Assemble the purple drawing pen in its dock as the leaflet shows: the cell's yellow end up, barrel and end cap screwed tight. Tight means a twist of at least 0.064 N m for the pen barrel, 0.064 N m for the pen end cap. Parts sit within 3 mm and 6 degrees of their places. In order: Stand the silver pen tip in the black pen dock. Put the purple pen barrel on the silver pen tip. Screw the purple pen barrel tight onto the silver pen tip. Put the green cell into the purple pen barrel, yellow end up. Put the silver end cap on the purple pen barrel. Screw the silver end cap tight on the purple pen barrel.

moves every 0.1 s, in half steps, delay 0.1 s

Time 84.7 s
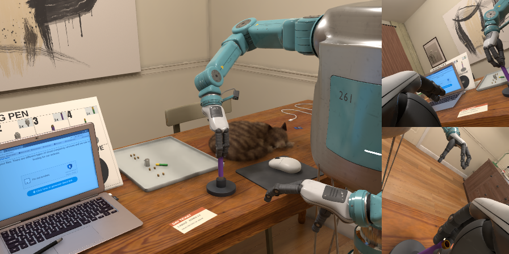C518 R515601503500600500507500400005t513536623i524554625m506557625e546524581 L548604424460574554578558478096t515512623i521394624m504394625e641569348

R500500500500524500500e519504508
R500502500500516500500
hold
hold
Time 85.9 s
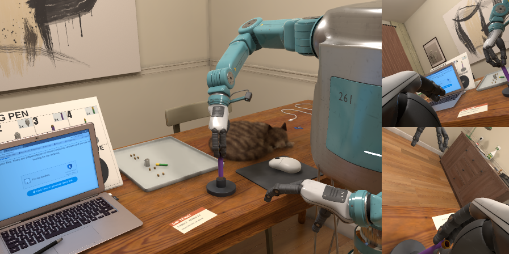C518 R516601503500600500476500403004t514536624i524554625m506557625e552524584 L549604424460574554578558478096t515512623i521394624m504394625e641569347

R500502500500496500500t502504499i499498499m500497499
Rt500499500i500501500m500501500
R499502502500498500500t500499500m500501500
Rt500499500i500502500m500502500
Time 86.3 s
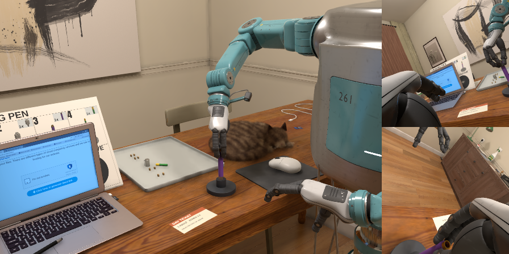C518 R516601503500600500478500402007t513534624i524555625m506558626e552524584 L549604424460574554578558478096t515512623i521394624m504394625e641569347

R498500501t501498500i500503500m500502500
R500492500t501494500i500509500m500506499
R500482500t501489500i501516500m500512499
R500468500t501491501i500514501m500510500
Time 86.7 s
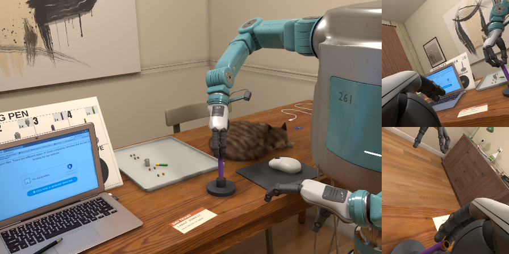C518 R516600504500600500478500402016t514531624i524560625m506563625e552524584 L548604424460574554578558478096t515512623i521394624m504394625e641569347

R500458500i500508501e518504506
R499456498t501498500i500501500m500501500e518506506 Le499502498
R500460500i500499500
R500466500
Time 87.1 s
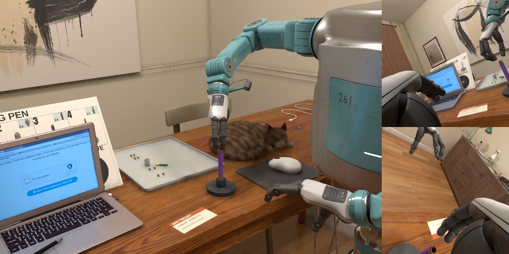C518 R516592503500600500478500402032t514523624i524571625m506571625e556525585 L548604424460574554578558478096t515512623i521394624m504394625e641570347

R500478500
R500488500
R500496500
hold
